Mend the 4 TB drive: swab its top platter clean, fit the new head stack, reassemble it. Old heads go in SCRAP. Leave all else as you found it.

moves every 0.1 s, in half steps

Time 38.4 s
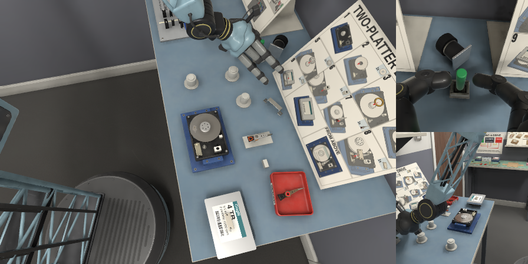C568 R554651389580558518522500402030t500472658i530624657m500526660r470625657e445514346

Rt500504500
Rt500504500m500495500
Rt500504500m500495500
Rm500495500
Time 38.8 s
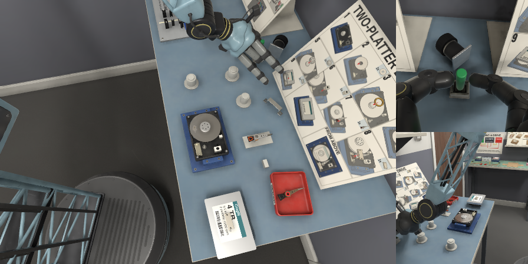C568 R554651389580558518522500402020t500477658i530624657m500520660r470625657e445514346

Rt500503500m500495500
Rt500504500m500495500
Rt500504500m500495500
Rt500504499m500495499
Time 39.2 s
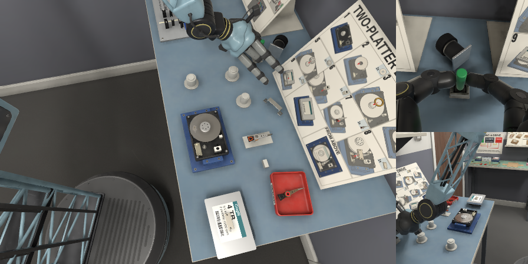C568 R554651389580558518522500402012t500480659i530624657m500515661r470625657e445514346

Rt500502498i500499501m500495497
Rt500507495i500495504m500487492r500496503
Rt500512492i500493506m500480487r500493506
Rt500513492i500492506m500479486r500492507
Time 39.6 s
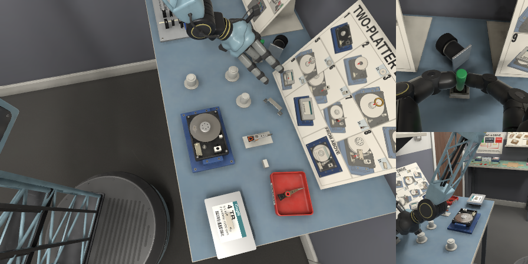C568 R554651389580558518522500402008t500481657i530621660m500513659r470621660e445514346

R500498500t500514492i500492506m500478487r500492506
R500494500i500492506r500492506
R500486500i500492505r500492506
R500476500i500492505r500492505
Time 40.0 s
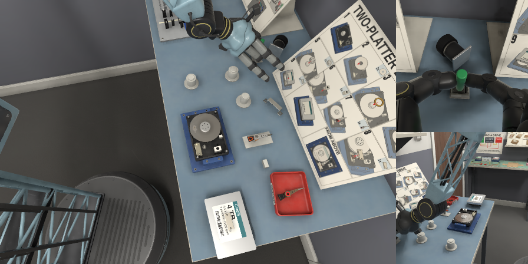C568 R554650389580558518522500402007t500482657i530611667m500512659r470612667e445513346

R500466500i500492505r500493505e492470497
R499450497i500492505r500496502e489462498
R494440491i500492504r500497502e484446495
R473442467i500492504r500501499e486432489
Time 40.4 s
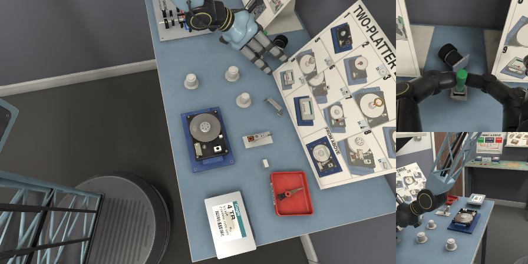C568 R553640388580557518522500402007t500482657i530602673m500512659r470603673e443504345

R452454440i500493503e490426482
R439476420e493436481
R434492412e496450483
R431500410e497460486
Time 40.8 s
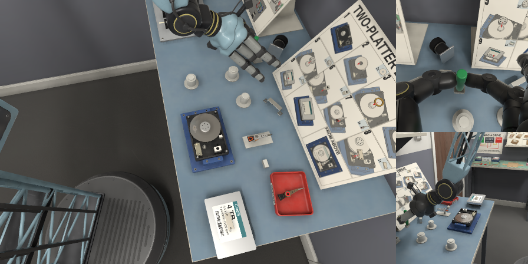C568 R542634373580557518522500402007t500482657i530595676m500512659r470603673e441490341

R428500411e497466486
R429500409e498472487
R431502410500502500500e496478491
R433502411e496484495
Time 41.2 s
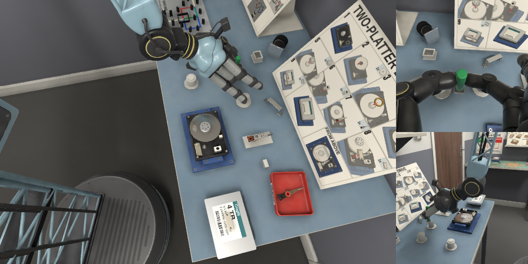C568 R527634355580557518522500402007t500482657i530595676m500512659r470603673e441483338

R431502410e498490496
R429500409e497494498
R432500409e497500501
R431500410e498506503
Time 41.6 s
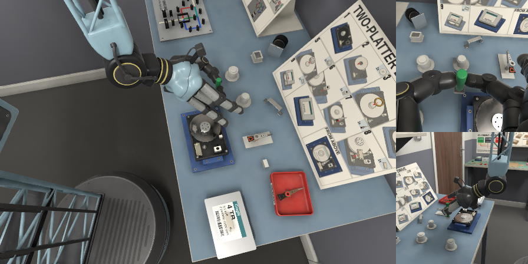C568 R512634336580557518522500402007t500482657i530595676m500512659r470603673e440481338

R433502411e499514506
R439508420e501524510
R448514432e503534514
R466524456e504540517
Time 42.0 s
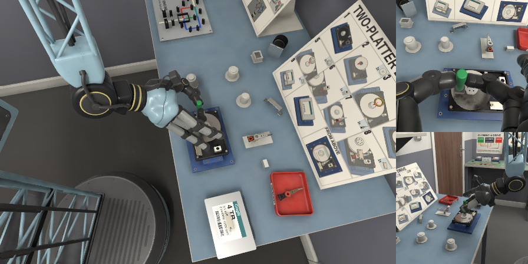C568 R500636319580557518522500402007t500482657i530595676m500512659r470603673e441485339

R485530479
R496528495
R500520500
hold
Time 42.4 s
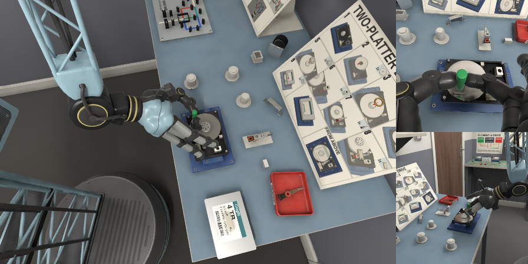C568 R498641317580557518522500402007t500482657i530595676m500512659r470603673e442492342

hold
R500500500
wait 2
R500500500
R500504500
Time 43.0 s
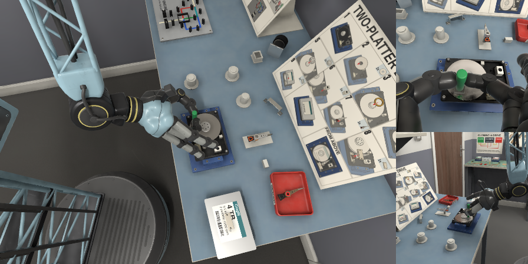C568 R498642317580557518522500402007t500482657i530595676m500512659r470603673e442493342

hold
R500504500
hold
R499502497
